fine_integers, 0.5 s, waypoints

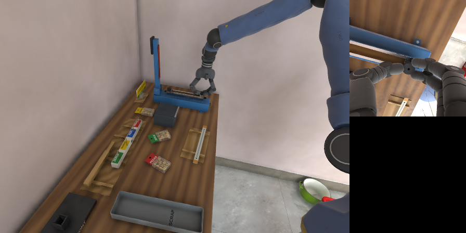R 303 -918 98, 0 0 -100, -98 17 0, 15, tips 0 -20 158, 15 17 160, -15 17 160. Base. Camera 683 -2 679, -19 -76 -62, -98 18 7
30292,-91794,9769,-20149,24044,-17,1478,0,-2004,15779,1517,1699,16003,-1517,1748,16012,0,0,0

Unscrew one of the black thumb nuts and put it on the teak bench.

30255,-91551,11437,-20126,24069,-7,22,0,-1491,15488,1517,1143,15772,-1517,1249,15773,-6,1,-2
